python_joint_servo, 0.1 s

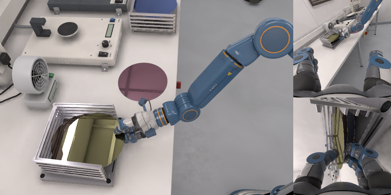R joints 19 73 14 76 142 35 -12, 744 -131 85, 91 33 -25, -24 -9 -97, 12, tips 0 -18 116, 15 17 117, -15 17 117. L joints 30 21 -5 136 90 62 -96, 421 184 245, 63 -74 -23, -77 -57 -28, 115, tips 0 72 116, 15 -71 117, -15 -71 117. Torso joints 245. Camera 588 254 842, 10 -57 -82, -99 -10 -5
right.servo_j([0.331, 1.266, 0.252, 1.322, 2.486, 0.613, -0.216])
right.gripper.move(0.012)
right.move_thumb(0.000, -0.018, 0.116)
right.move_index(0.015, 0.017, 0.117)
right.move_middle(-0.015, 0.017, 0.117)
left.servo_j([0.519, 0.375, -0.084, 2.376, 1.564, 1.077, -1.669])
left.gripper.move(0.115)
left.move_thumb(0.000, 0.072, 0.116)
left.move_index(0.015, -0.071, 0.117)
left.move_middle(-0.015, -0.071, 0.117)
torso.move(0.245)

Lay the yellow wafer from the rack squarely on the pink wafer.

right.gripper.move(0.002)
right.move_thumb(0.000, -0.013, 0.116)
right.move_index(0.015, 0.011, 0.120)
right.move_middle(-0.015, 0.011, 0.120)
